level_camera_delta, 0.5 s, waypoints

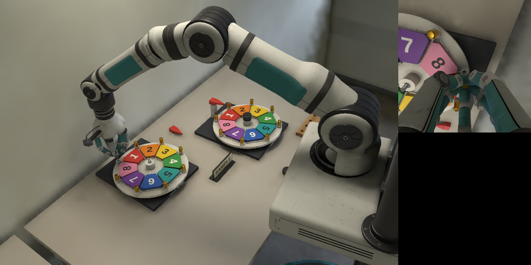R -331 820 929, 0 100 0, -19 0 98, 6, tips 0 -10 146, 11 -3 146, 7 9 146, -7 9 146, -10 -3 146. Base. Camera 912, -5 63 77, 100 7 0

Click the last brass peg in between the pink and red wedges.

R501515498500500500517t500524483i470511474m480472472r518472473l532510472 B500500500
